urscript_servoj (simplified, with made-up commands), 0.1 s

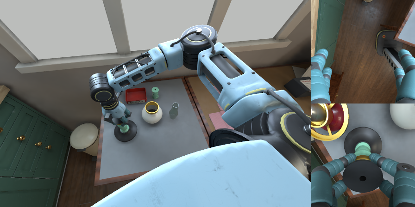R joints 93 18 -105 101 90 -75 -149, 403 -3 133, 0 0 -100, -61 -79 0, 19, tips 18 -18 130, 19 17 129, -19 18 130, -19 -18 130. L joints 29 134 -13 102 -47 102 -90, 299 458 461, 0 0 -100, 0 -100 0, 112, tips 19 66 131, 19 -66 131, -19 -66 131, -19 66 131. Torso joints 756. Base. Head -28 56. Camera 116 -32 625, 49 -27 -83, -47 -88 0
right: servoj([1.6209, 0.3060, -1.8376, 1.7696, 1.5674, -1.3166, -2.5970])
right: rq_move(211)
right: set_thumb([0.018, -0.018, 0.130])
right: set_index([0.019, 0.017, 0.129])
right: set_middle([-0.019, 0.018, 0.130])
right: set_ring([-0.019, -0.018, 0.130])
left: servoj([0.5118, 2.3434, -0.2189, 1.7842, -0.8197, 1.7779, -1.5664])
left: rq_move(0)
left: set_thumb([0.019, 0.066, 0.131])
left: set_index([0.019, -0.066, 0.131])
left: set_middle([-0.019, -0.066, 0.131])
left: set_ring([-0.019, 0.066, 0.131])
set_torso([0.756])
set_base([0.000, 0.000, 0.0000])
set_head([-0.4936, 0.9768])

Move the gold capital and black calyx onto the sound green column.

right: servoj([1.5960, 0.2998, -1.8572, 1.7598, 1.5408, -1.2944, -2.5941])
right: rq_move(245)
right: set_thumb([0.018, -0.011, 0.127])
right: set_index([0.021, 0.003, 0.123])
right: set_middle([-0.017, 0.003, 0.124])
right: set_ring([-0.017, -0.002, 0.124])
set_base([0.000, 0.000, 0.0002])
set_head([-0.4906, 0.9768])
